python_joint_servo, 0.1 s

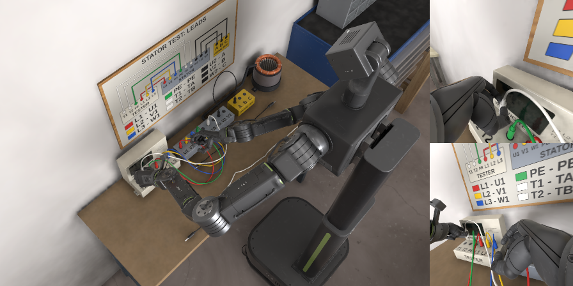R joints 28 -7 -68 75 -20 -33 106, 457 269 982, 10 81 -58, 99 -1 15, 8, tips 15 25 91, 15 54 91, 5 37 62, -8 34 55, -18 32 50. L joints 27 69 -60 86 -6 -28 155, 552 464 949, 63 -35 -70, -49 -87 0, 2, tips 15 -29 91, 15 -48 93, 5 -38 53, -9 -36 47, -18 -35 43. Torso joints 878. Base. Camera -181 824 2383, 37 -38 -85, -72 -70 1
right.servo_j([0.481, -0.121, -1.184, 1.308, -0.347, -0.567, 1.858])
right.gripper.move(0.008)
right.move_thumb(0.015, 0.025, 0.091)
right.move_index(0.015, 0.054, 0.091)
right.move_middle(0.005, 0.037, 0.062)
right.move_ring(-0.008, 0.034, 0.055)
right.move_little(-0.018, 0.032, 0.050)
left.servo_j([0.469, 1.202, -1.053, 1.499, -0.103, -0.495, 2.697])
left.gripper.move(0.002)
left.move_thumb(0.015, -0.029, 0.091)
left.move_index(0.015, -0.048, 0.093)
left.move_middle(0.005, -0.038, 0.053)
left.move_ring(-0.009, -0.036, 0.047)
left.move_little(-0.018, -0.035, 0.043)
torso.move(0.878)
base.move(0.000, 0.000, 0.000)

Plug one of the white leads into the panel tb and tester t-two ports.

right.move_thumb(0.015, 0.024, 0.091)
right.move_middle(0.005, 0.037, 0.061)
right.move_little(-0.017, 0.032, 0.050)
left.servo_j([0.453, 1.183, -1.044, 1.476, -0.132, -0.486, 2.713])
left.gripper.move(0.000)
left.move_thumb(0.018, -0.052, 0.073)
left.move_index(0.021, -0.025, 0.073)
left.move_ring(-0.009, -0.036, 0.046)
left.move_little(-0.018, -0.034, 0.044)
